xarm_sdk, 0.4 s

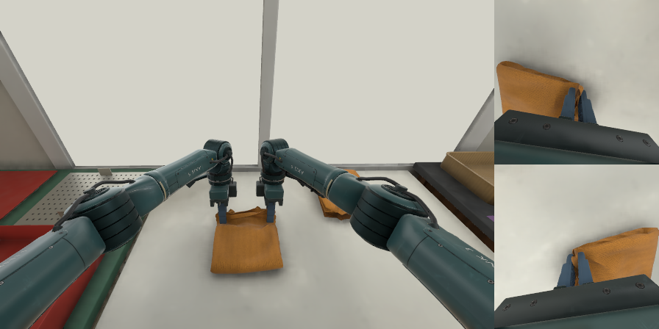R 560 -69 801, -23 2 -97, -97 -1 23, 8. L 557 71 800, -24 -3 -97, 97 0 -24, 8. Base. Head 0 35. Camera 116 0 1303, 82 0 -57, 0 -100 0
right.set_servo_cartesian([559.5, -69.0, 800.6, 166.6, 1.5, -89.6])
right.set_gripper_position(60)
left.set_servo_cartesian([556.6, 71.1, 799.6, -166.0, 1.7, 90.5])
left.set_gripper_position(60)
base.move(0.0, 0.0, 0.0)
head.move(-0.1, 35.0)

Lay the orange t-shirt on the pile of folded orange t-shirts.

right.set_servo_cartesian([555.5, -69.5, 812.6, 166.9, 1.5, -89.6])
right.set_gripper_position(35)
left.set_servo_cartesian([552.4, 72.1, 811.6, -166.3, 1.3, 90.5])
left.set_gripper_position(35)
base.move(0.2, 0.0, 0.0)
